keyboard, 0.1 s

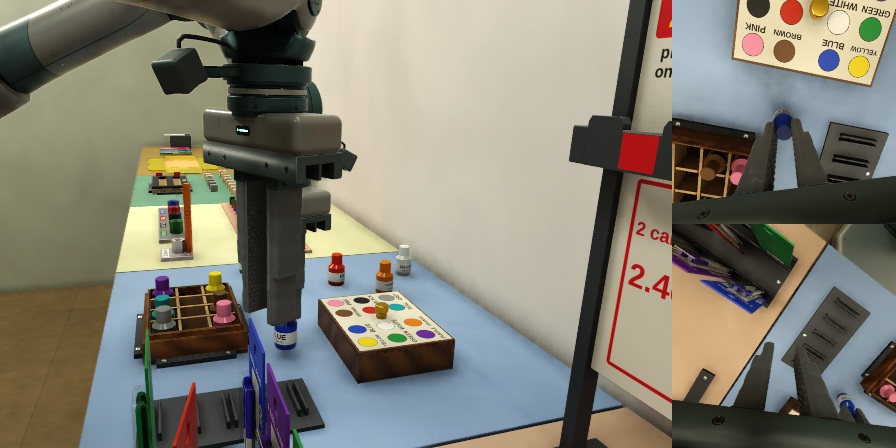R -54 185 430, 0 100 0, -69 0 72, 26. L -59 284 645, 0 100 0, 62 0 -79, 18. Base. Camera 353, 1 25 97, 100 -3 0

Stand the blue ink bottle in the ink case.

L> a6 r17 w5 e3 x18
